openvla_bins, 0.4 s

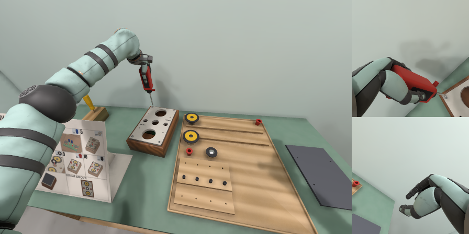R 535 -20 301, 15 48 87, 30 -85 42, 9, tips 13 24 104, 13 55 106, 5 37 62. L -141 -189 605, 0 73 69, -14 68 -72, 36, tips 15 -14 105, 18 -63 105, 4 -62 105. Base. Head 9 29. Camera 522, -4 -74 -67

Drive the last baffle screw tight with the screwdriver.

128 128 128 128 128 128 30 128 128 128 128 128 128 128 128 128 124 129 129 128 127 129 66 127 128 129 128 128 128 128 128 128 128 128 128 128 128
